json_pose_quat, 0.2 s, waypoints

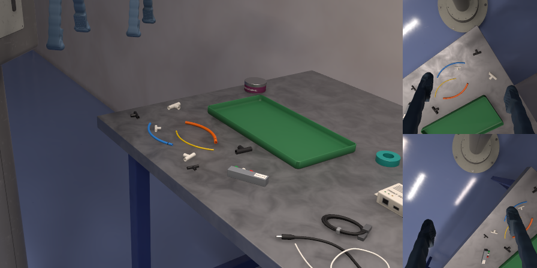R 327 -94 1148, 0 0 -100, -9 100 0, 124. L 374 182 1109, 0 0 -100, -10 100 0, 124. Camera 869 -1079 1446, -23 88 -42, 96 27 3
{"right": {"position": [0.327, -0.094, 1.148], "rotation": [0.001, 0.048, -0.999, -0.001], "gripper": 0.124}, "left": {"position": [0.374, 0.182, 1.109], "rotation": [0.000, 0.050, -0.999, 0.001], "gripper": 0.124}}

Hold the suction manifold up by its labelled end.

{"right": {"gripper": 0.084}, "left": {"gripper": 0.084}}
